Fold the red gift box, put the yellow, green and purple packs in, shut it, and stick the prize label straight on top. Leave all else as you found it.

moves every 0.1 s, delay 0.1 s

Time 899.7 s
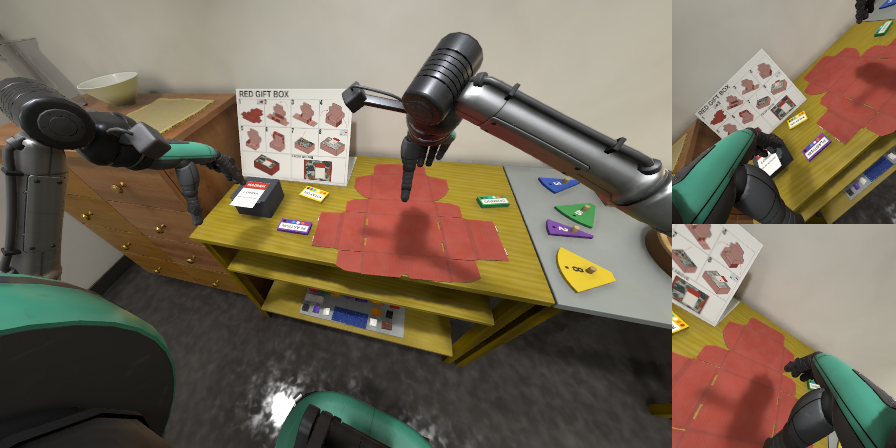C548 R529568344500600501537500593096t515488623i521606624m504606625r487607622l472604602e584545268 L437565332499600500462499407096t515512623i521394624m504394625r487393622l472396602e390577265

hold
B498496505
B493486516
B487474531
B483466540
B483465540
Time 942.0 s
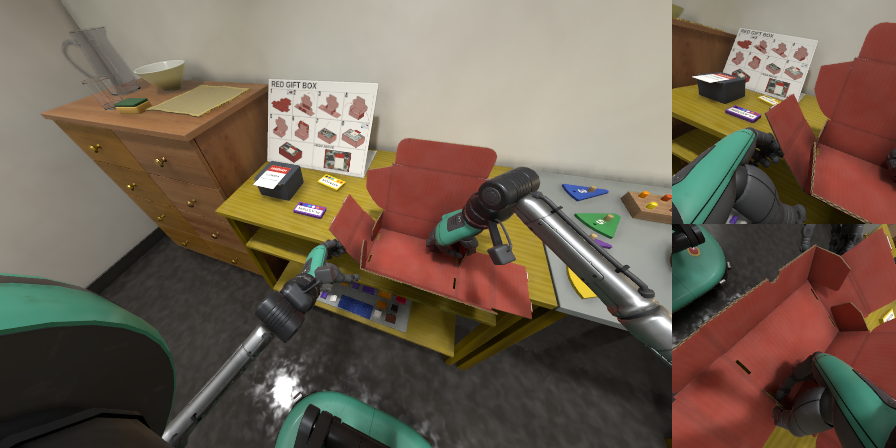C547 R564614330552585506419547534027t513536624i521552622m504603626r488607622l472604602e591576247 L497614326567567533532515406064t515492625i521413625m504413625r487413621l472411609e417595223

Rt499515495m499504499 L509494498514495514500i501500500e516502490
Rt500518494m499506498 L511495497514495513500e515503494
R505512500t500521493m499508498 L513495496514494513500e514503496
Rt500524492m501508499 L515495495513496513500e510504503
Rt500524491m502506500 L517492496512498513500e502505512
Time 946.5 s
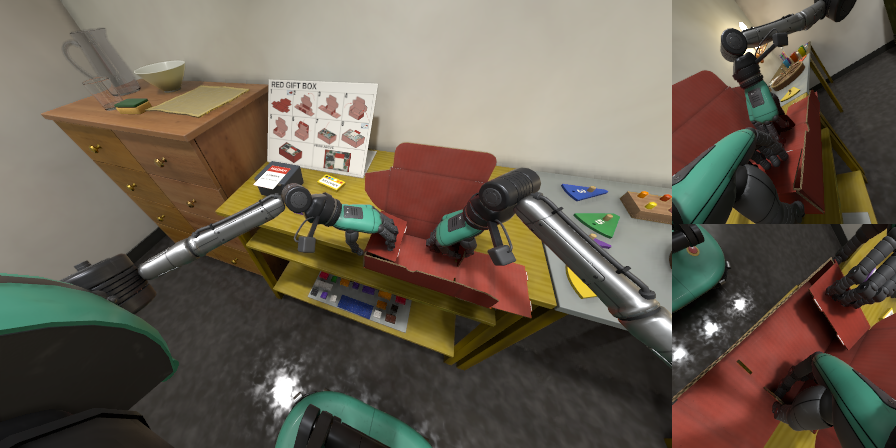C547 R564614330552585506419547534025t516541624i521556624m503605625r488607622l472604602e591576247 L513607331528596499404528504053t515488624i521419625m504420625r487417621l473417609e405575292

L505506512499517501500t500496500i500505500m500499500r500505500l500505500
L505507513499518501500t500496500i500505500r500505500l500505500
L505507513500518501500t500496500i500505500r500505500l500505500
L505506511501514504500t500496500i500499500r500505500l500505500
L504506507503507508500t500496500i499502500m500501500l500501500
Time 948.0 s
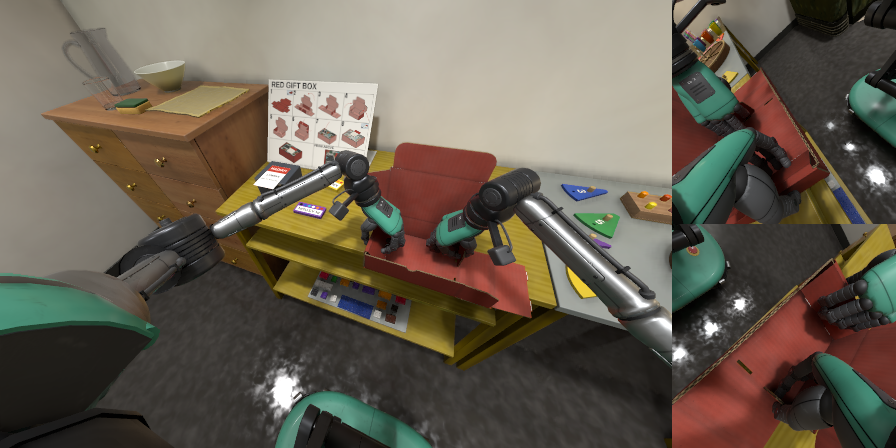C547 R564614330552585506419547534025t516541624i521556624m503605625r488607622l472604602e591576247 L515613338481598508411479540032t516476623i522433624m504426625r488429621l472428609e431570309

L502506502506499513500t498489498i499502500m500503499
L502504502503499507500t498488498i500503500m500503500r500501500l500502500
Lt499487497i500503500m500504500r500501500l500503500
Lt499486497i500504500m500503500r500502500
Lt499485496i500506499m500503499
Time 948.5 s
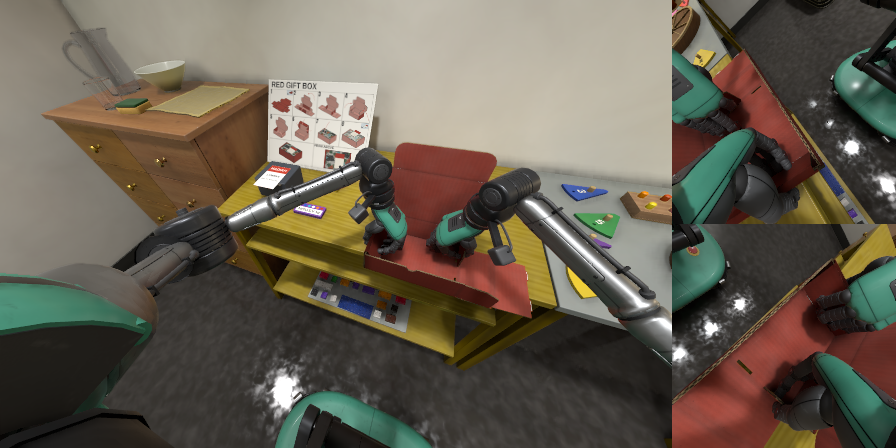C547 R564614330552585506419547534024t516541624i521556624m503605625r488607622l472604602e591576247 L514614338464592515416461538025t516473624i521436624m504430625r488430621l472431609e436568311

L502504502t499483495i499507498m500503499r500502500l500502500
Li499508498r500502500
L501504503500500500500t499482495
L500504503500500499500t499481495i500509498m500501500r500502500
Lt499480494i500510497r500502500
L500505503500499499500t499479493i499512496m500503499r500502499l501501500
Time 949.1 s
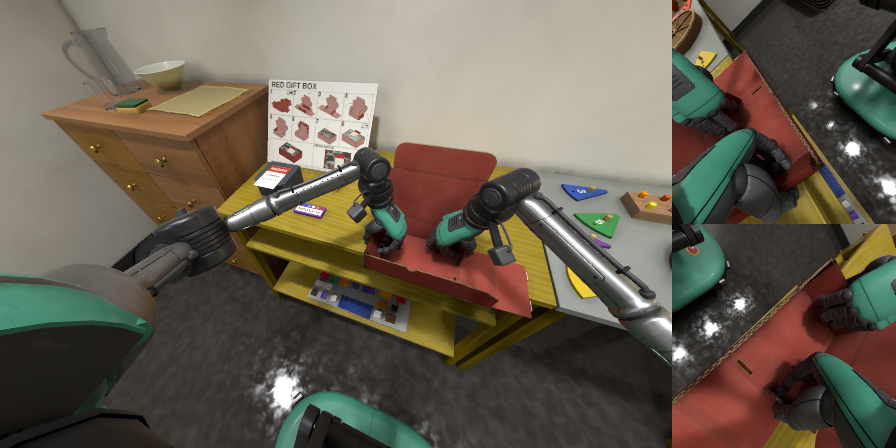C547 R564614330552585506419547534025t516541624i521556624m503605625r488607622l472604602e591576247 L514614338466593515415463538022t516471623i521435625m504433624r488434621l472434609e436569311

L500505503500499498500t499478493i499513496m500504499r500502499
L498504504498500494500t499477492i499514496r500502500
L498504505496500489500
L497504505494499487500t500476491i499515495m500505498l500501500
L497504505494499486500t500476491i499516495m500505498r500502500l500502500e482504493
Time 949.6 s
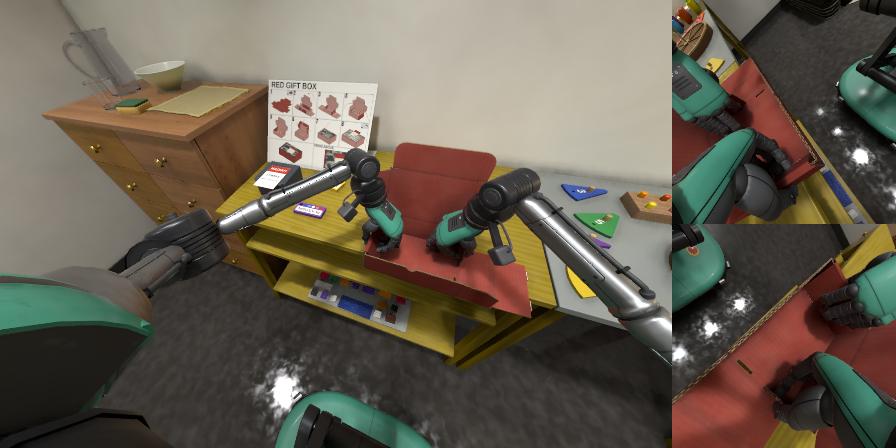C547 R564614330552585506419547534025t516541624i521556624m503605625r488607622l472604602e591576247 L513614338474596512412472539018t516468623i521436625m504435624r488437621l473435609e432570309

L498505505494499485500t500476491i499517494m500506498r500503499
L499504504494499486500t500479492i499517494r500504499
L501504503496499491500t500481493i499517494m500505499r500504499l500501500
L503504502498500496500m500502500r500502500l500502500
Lt500483494i500514495m500502500
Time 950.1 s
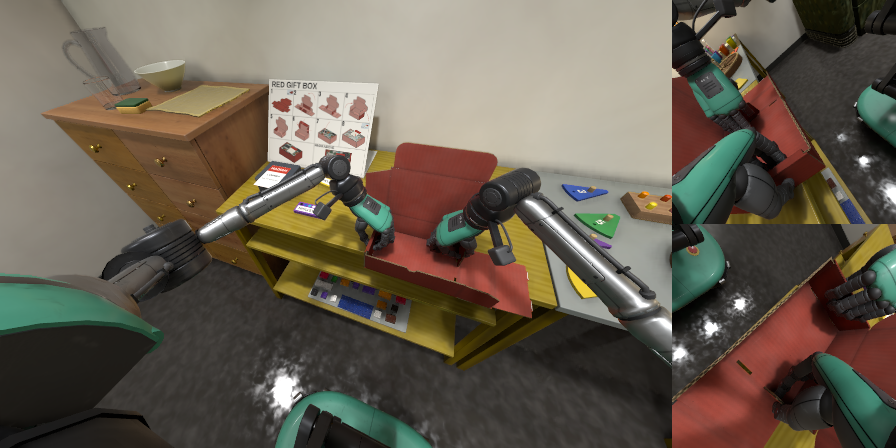C547 R564614330552585506419548534024t516541624i521556624m503604625r488607622l472604602e592576247 L512614339496600502409495540005t516461621i520442624m504440622r488440620l473437609e424572306

Lr500501500
Lr500502500
R504509501 L503504502
R504505501 L502502501500500500500t499483493m500502499
R505503503 L501502502r500503499
R505502506497498497500 L502502503500499500500t499483494
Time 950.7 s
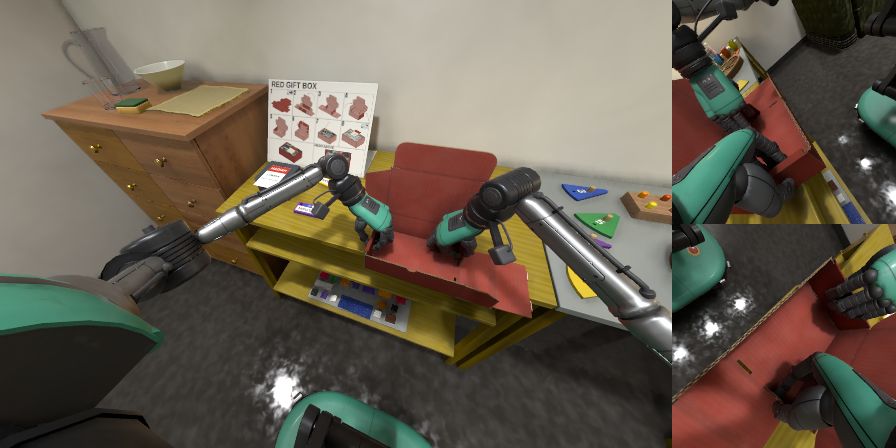C547 R564614329552585505419548534025t516541624i521557624m503606625r488607622l472604602e591576247 L512613339496600502409496541004t516461621i521442625m504440623r487441621l473439609e424571305

R505503507t496501499m500500501 L503502505500498500500t499482493i499517493m500504498l500502500
R504505507498497498500t496497500m499498501 L503502506500497500500t499483494m500505498r501503499
R503508506t495495500m498497501 L503502505
R503512505t496498499m497498500 L502502504
R503513503t498504498m497500500
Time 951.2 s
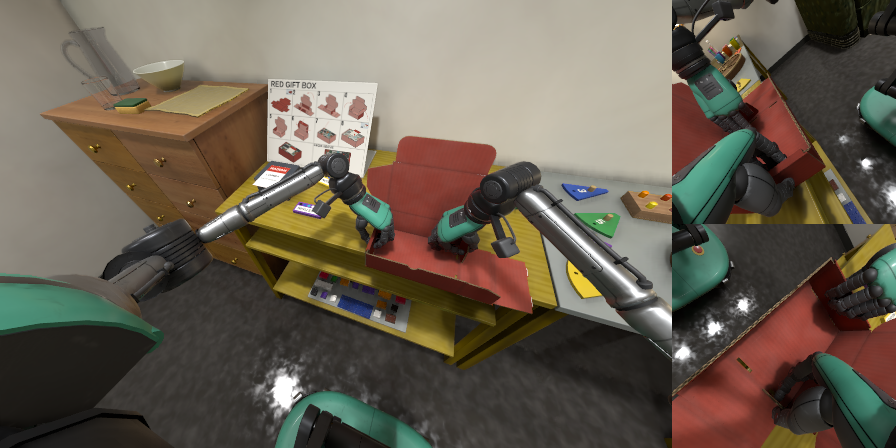C547 R565614332552585506418548531029t513534625i521552622m504605626r488607622l472604602e590575249 L512613340496600502408496539004t516460622i520441625m504440623r488441621l473441609e424571306

R504512502t500512497m497504500 Lt499482493i500519492m500506498l500502500
hold
L500503502500499500500
Rm504507500 L500503502i497517493r500504498l500502499
Rm507509499
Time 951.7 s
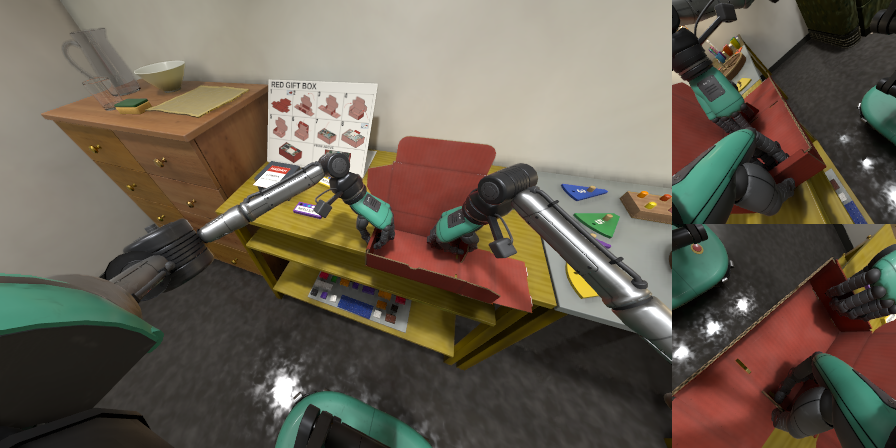C547 R565614333552585506418548531028t513533625i521550621m502602625r488607622l472604602e590575249 L512613340496600502408496539004t516460622i524442625m504441623r488441621l473441610e425571306

Rm507511498 L500503502500499501500
Rm507512497 L502505502502500506500
Rm508512497 L503507501505500511500
L504509500506500514500i498518492m501506497l501501500
L504511500505500514500
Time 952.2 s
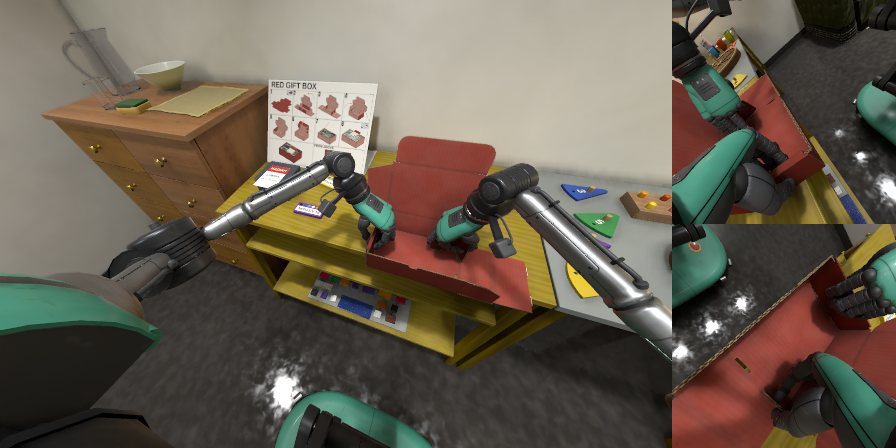C547 R565614333553585507418548532029t514533625i521550622m505604624r488607622l472604602e590575249 L513613341489599505409488539004t516461622i522442625m504441623r487441621l472442609e427571307

L503511501503500510500
Lr500501500
Lt503474488i501514494m500501500
hold
hold
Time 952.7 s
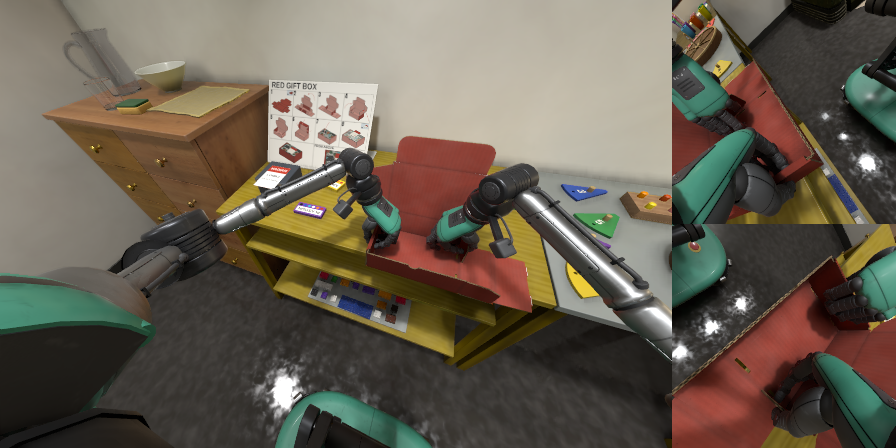C547 R565614333552585507418548532029t514533625i521550622m508605623r488607622l472604602e590575250 L513614340477597511411474538004t515463623i520443624m505443622r487443620l473443609e431569310

Lt501487496i499508498
R503512501 Lt499501500i499501500m500501500
Lt499501500i499500500m500499500r500499500l500499500
Lt499501500i499499500m500498500r500498500l500498500
L500507502t500501500i499497500m500497500r500497500l500497500
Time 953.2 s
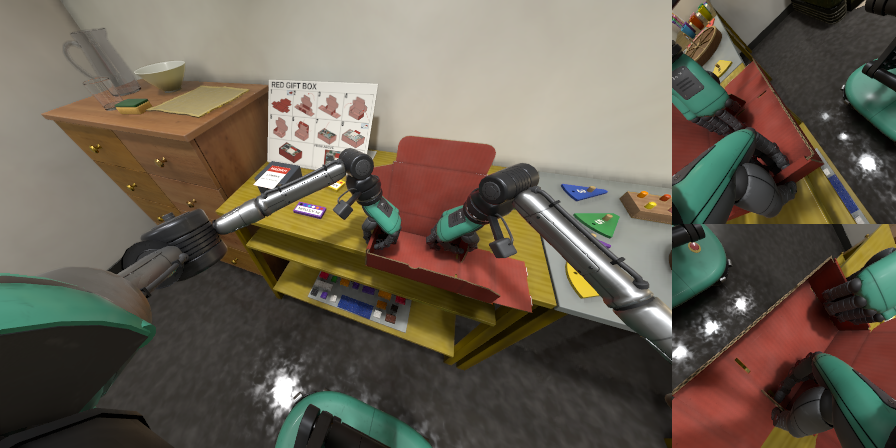C547 R565614333552585507418548532029t514534625i521550622m508605623r488607622l472604602e590575249 L513614340477597511411474538007t516465623i520443624m505443622r487443620l473442609e431569310

Lt500502500i500496500m500497500r500496500l500496500
Lt500507500i500492500m500494501r500493501l500492500
Li501490500m500495502r500493501l500492500
Lt500505501i501494501m500495503l499493500
Lt500503501
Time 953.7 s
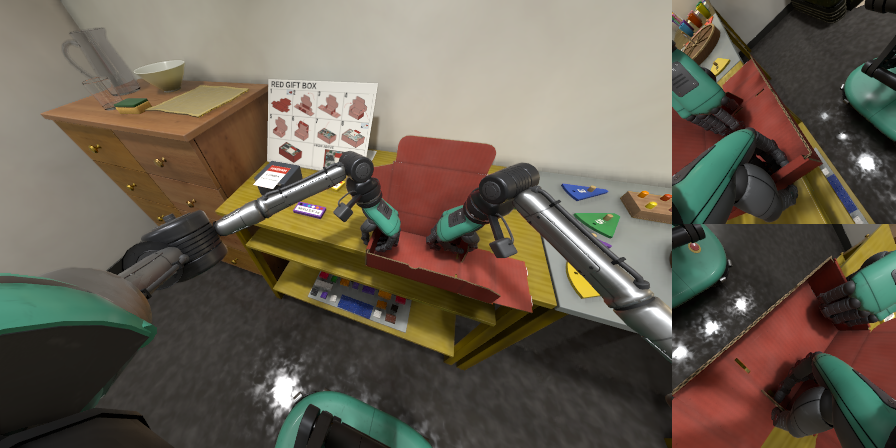C547 R565614333552585507418548532029t514533625i521550622m508605623r488607622l472604602e590575249 L513616340476597510411474538020t515471623i520435625m505436623r487435621l474434609e431570309

L501500501
L501498502499500499500m499499500r500499500
L501495502499500498500
L500492502499500497500
L500489502499500497500
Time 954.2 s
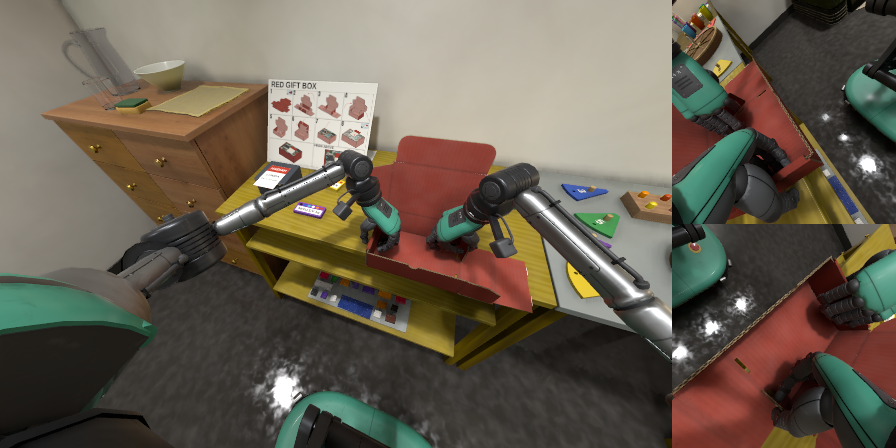C547 R565614333552585507418548532029t514533625i521550622m508605623r488607622l472604602e590575249 L513614340478597510411476538026t515474624i521432626m504433625r487432621l473430609e431569309

L501485504498500498500
L503479506
L504474509
L504474510500500501500
L502478511501499502500
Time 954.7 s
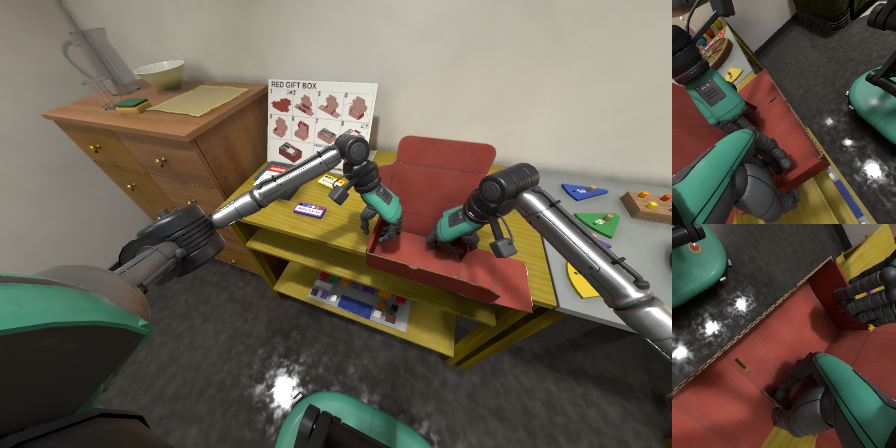C547 R565614333552585507418548532029t514533625i521550622m508605623r488607622l472604602e590575249 L514605341481598508410479539026t515474624i521432626m504433625r487432621l473430609e431567311

L498486506501497503500
L491495501500495502500
L489504498500494501500
L492512499
L496517500
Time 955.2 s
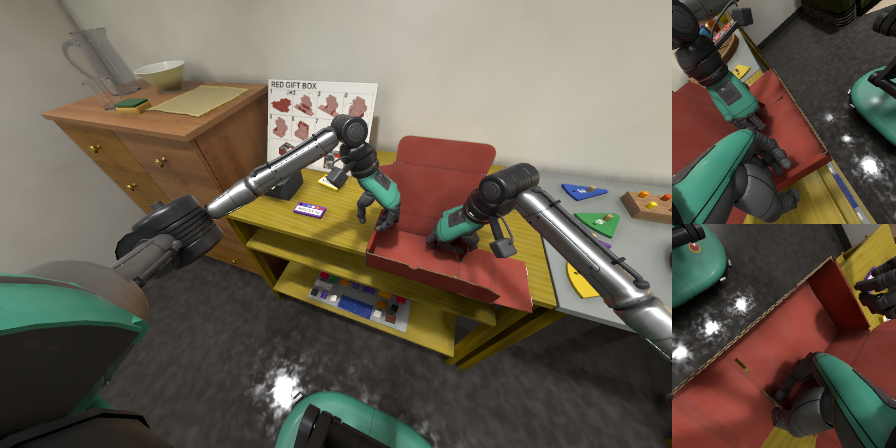C547 R565614333552585507418548532029t514533625i521550622m508605623r488607622l472604602e590575249 L511599343477597509409476533026t515474624i521432626m504433625r487432621l473430609e430564312

L498519502
L498518502
L496521503
L495522504m500496503
L494522504m500494504
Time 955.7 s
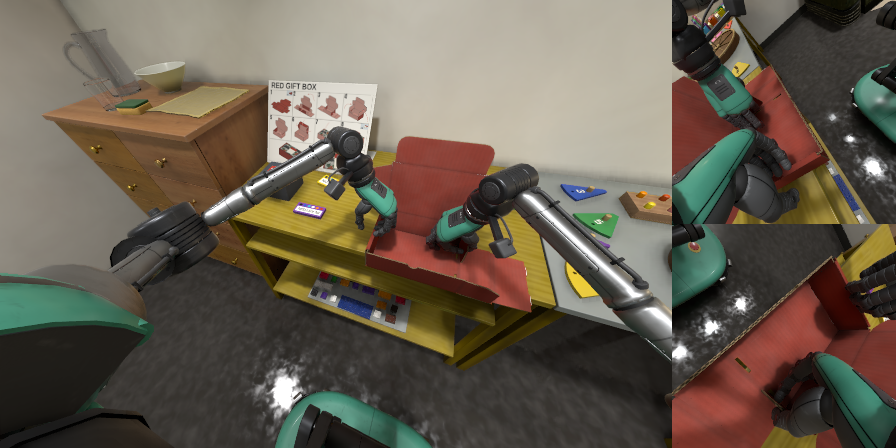C547 R565614333552585507418548532029t514534625i521551622m508606623r488607622l472604602e590575250 L511603343479597509408477532023t515474624i521435625m504436623r487432621l473430609e428566311

L494521504i500495502
L494520504i500493502m500491505
L495516504i501492503m500490506e498499501
L495509503i501491503m500489506
Rm495498503 L496506503i501491503m500487506
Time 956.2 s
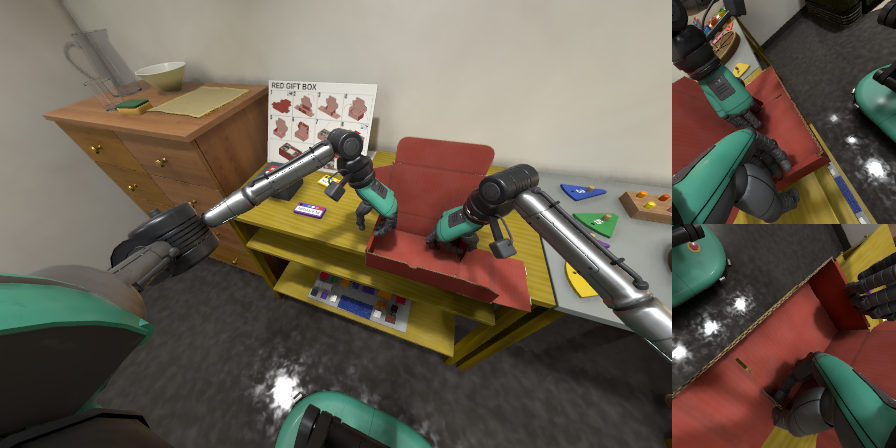C547 R565614333552585507418547532029t514534625i521551622m508606623r488607622l472604602e590575250 L511603343480598509408478532021t515474624i521437624m504438622r487432621l473430609e428566311

Rm493495504 Li500492502m500487506
Rm493494504
Rm494496503 Li499503499m500488506
Rm497503501 L498509502i500505499
Rm501510499 L498508502t500502500i500502499m500485505r500498500l500497500
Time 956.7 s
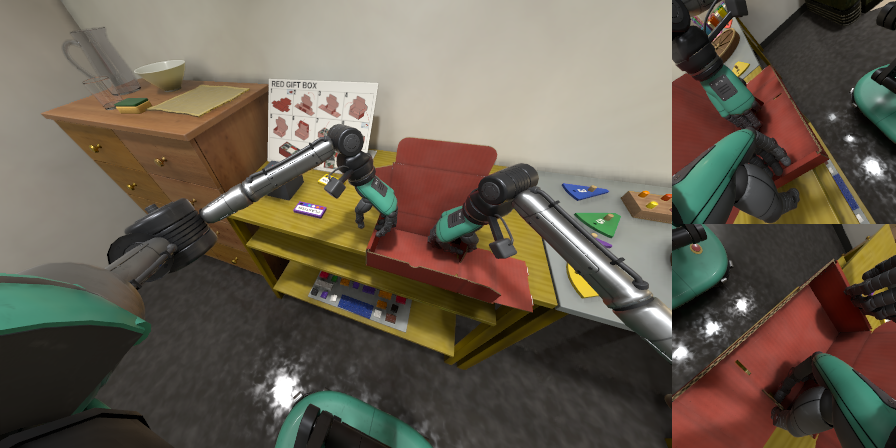C547 R565614333552585507418548531025t515534625i521551622m501598627r487607622l472604602e590575249 L511602343479597509408477532027t515474624i521428627m504434624r487432621l473430609e428565311

L498500502t500508500i500494499m500478504r500492500l500492500
L499492502t500513500i500487499m500472503r500488500l500487500
L502488501499498502500t500517500i500484500m500467501r500487501l500484500
L504487501500496502500t500518500i500483500m500483497r500485501l500486499
L506491500500493502500t500518500i500483500r500482500l500488497
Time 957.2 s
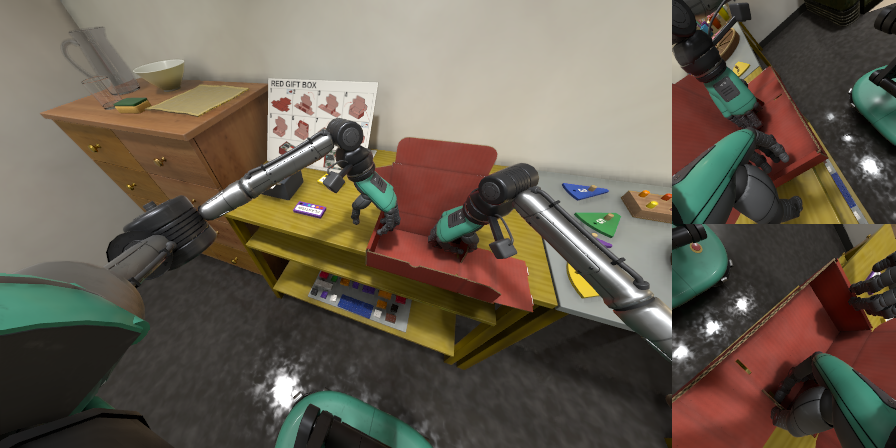C547 R565614332553585507418548531026t515534625i521551622m501599626r487607622l472604602e590575249 L510599342477597508408476531058t515486624i521419625m504407628r487421622l473416609e428564311

L507494500500491503500t500513500i500488500m500500499r500485499l500492497
L507497500500490503500l500494498
L507499500500490503500m500501500
L507500500500490503500t500501500l500498499
L507501499500490504500
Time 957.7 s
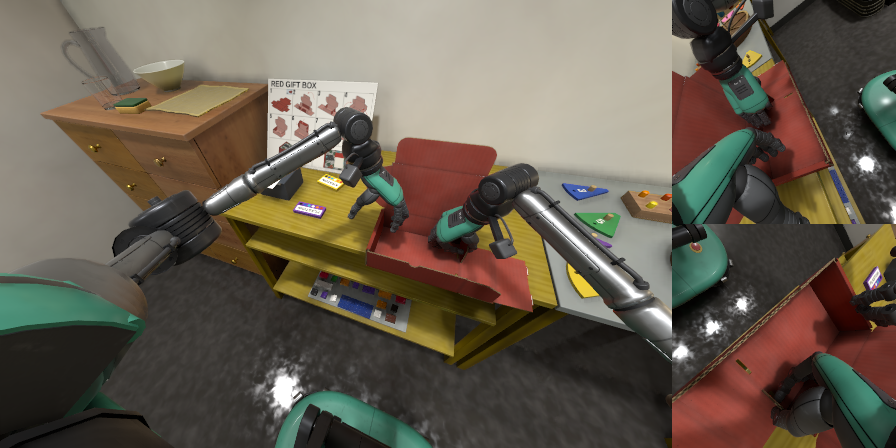C547 R565614332553585507418548531026t515534625i521551622m501599626r487607622l472604602e590575249 L512595341472596505406471517088t515505624i521402626m504401626r487401621l472402606e431562313

L507501498500491503500
L506502497500491503500
Rm505510499 L506502497500490503500
Rm507513498 L506504497500490503500
L505507498500490503500
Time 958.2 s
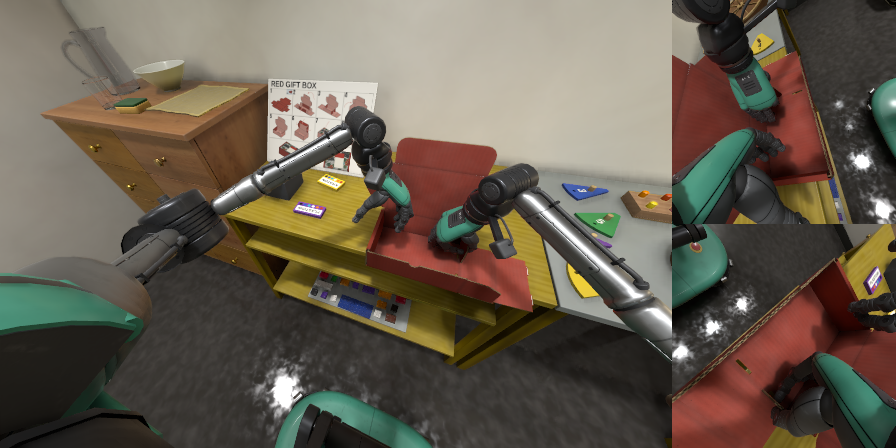C547 R565614332553585507418548531026t515534625i521551622m501599626r487607622l472604602e590575249 L515595339466594500406466500089t515505624i521402626m504401625r487401621l472402605e434562313

Rm507513498 L504511498499491503500
Rm507513498 L502518499499494503500
Rm507513498 L501526500
L500532501500499502500
L499534502500500503500
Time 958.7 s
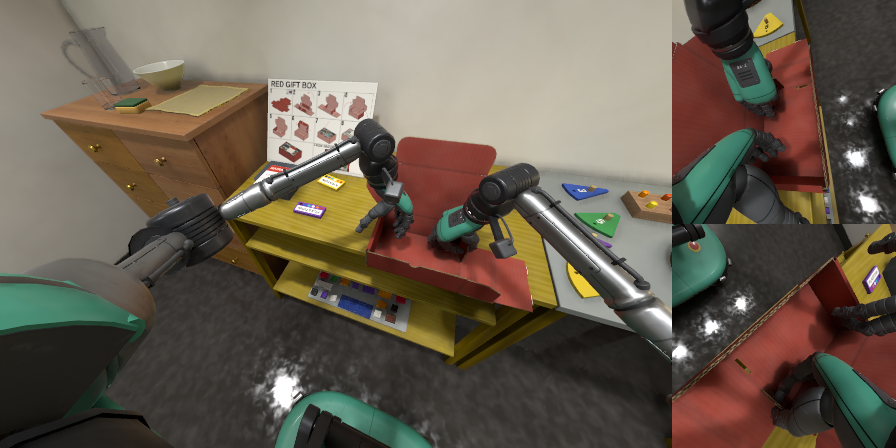C547 R565614333553585507418548532027t515534625i521551622m505601625r488607622l472604602e590575249 L516601338462592495408462489089t515505624i521402626m504401625r487401621l472402605e435565312

L499530502
L500525502
L501520501
L501517501
hold
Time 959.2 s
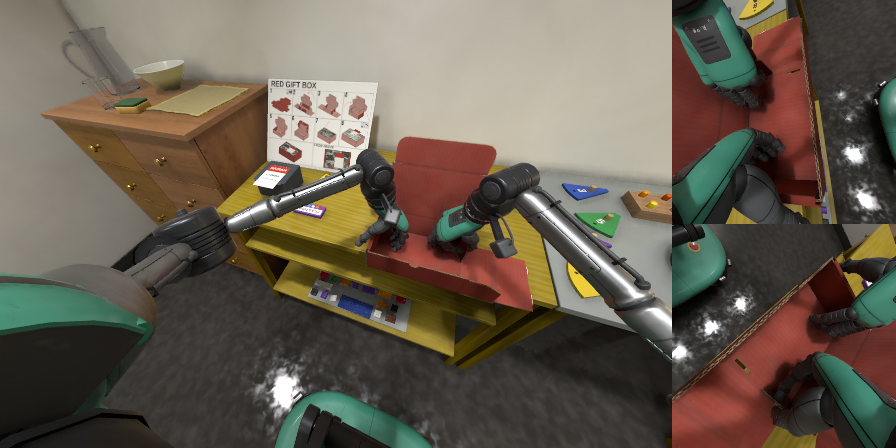C547 R565614333552585507418548532027t515534625i521551622m506602625r488607622l472604602e590575249 L516615338460591495409460488088t515505624i521402626m504402625r487401621l472402605e436569310

L499511501i500497499
Li500495499
Li500494499m500497500
Li500493499m500496500
R502509501t499504499i500498499m499502500 Li500492498m499495500
R502504501t501500500i500499500m500499500 Li500491498
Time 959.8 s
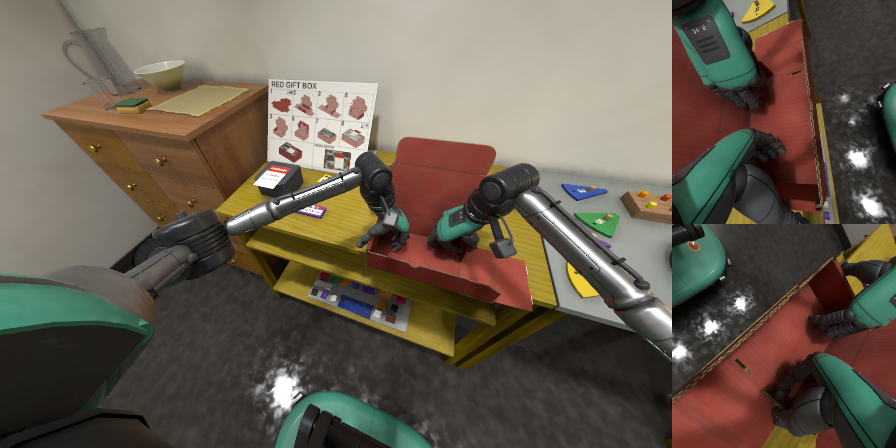C547 R565614333552585507418548532027t515535625i521551622m506602625r488607622l472604602e590575249 L517615338463593496408462488085t515505624i521406626m504404625r487401621l472402605e435570310

R501499501t500499500i500501500m500501500 Li500490498m499495500
R500494500t500499500i500502500m501503500 Lm499494500
R498489498t499498500i500503500m501504500 Li500489498
R496486494t499497500i500503500m501504500 L497510500i500487497m499493500
R497486493499502502500t500487500i500516502m500503500
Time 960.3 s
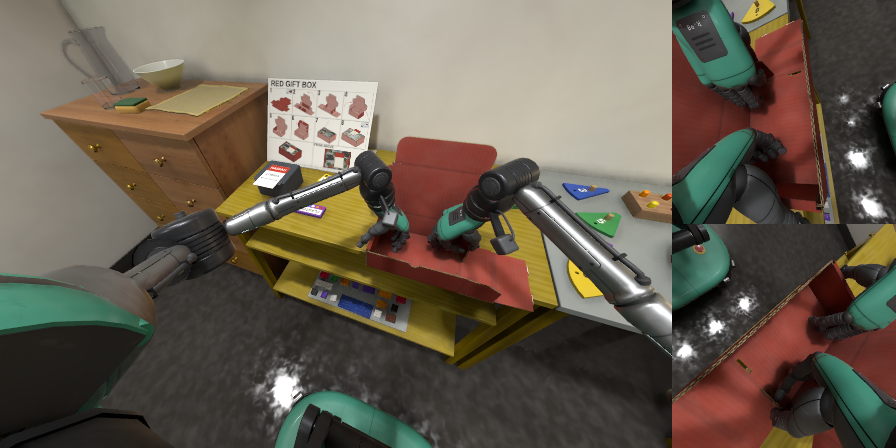C548 R565611332554584505419550530031t515532625i521553622m506604625r488607622l472604602e590574250 L517615338463593496408462489085t515505624i521406627m504403625r487401621l472402605e435569310

R499486494499507507500t500477499i500525503m499501500 Li500486496m499493500
R501485497499511511500i500524503
R502484498500514513500t500487499i500518501m498499500 Li500486496
R502484498500514514500 Li500485496
R501484498499514514500t500498500 Li500486496m499493500
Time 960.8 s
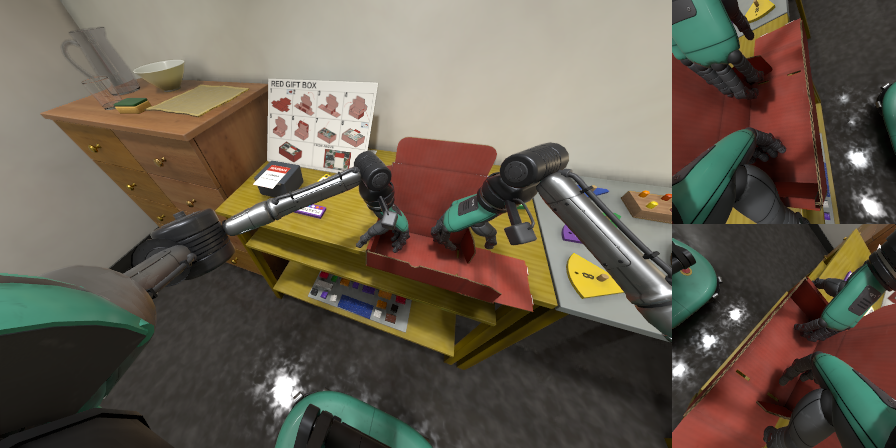C547 R564604328545589500418542539067t515511624i521579626m505607625r488607622l472604602e592574248 L516615338463593496408462489087t515505624i521404626m504402625r487401621l472402605e435569310

R502485497499514514500i500502500 Li500485495
R503488495499514513500
R506492491499515512500
R508495488499516510500 Lm499493500
R510498485499517509500m500498501
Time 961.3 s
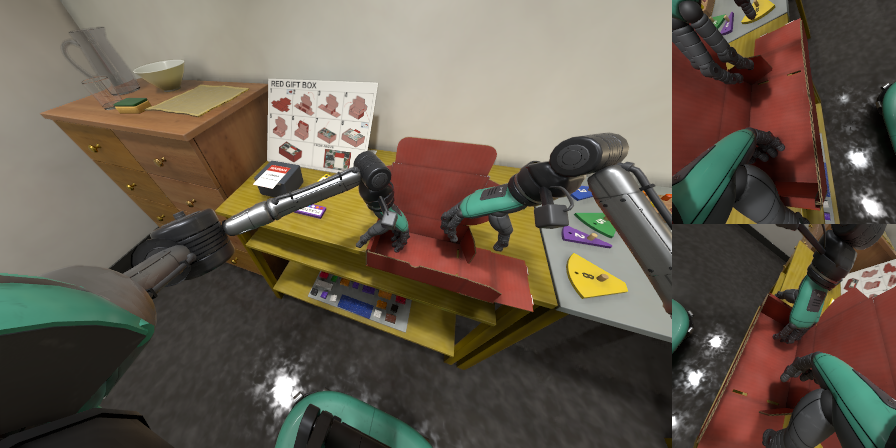C547 R564597325519598490423521560074t515507624i521586626m504606625r488607622l472604602e594577243 L516615338463593496408463489089t515505624i521400625m504402625r487401621l472402605e435569310

R512502483498517508500m500497501
R513504481498518508500m500496500 Li500490497
R514505481498518508500m500495500r500498500l500499501
R513505481498517508500m500495500r500497500l500498501 Li500491498m499492500
R512505482498517507500m500495500r500496500l500498501
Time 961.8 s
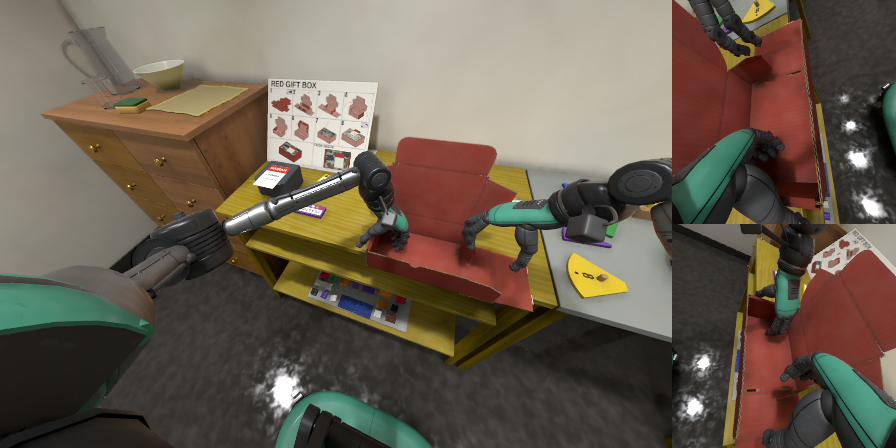C547 R569597315501599485443512581071t515508624i521586626m504602625r488607622l472604602e598581230 L516615338463593496408463489089t515505624i521399624m504402625r487401621l472402605e434569310

R511505484497518507500m500496500r500496500l500498501
R510506486496517508500m500496500r500496500l500497502 Li500492498
R508507489496517509500m500496500r500496500l500496502
R507507491495517508500m500495500r500496500l500496502
R506507492495517508500m500495500r500496500l500497502 Li500492497
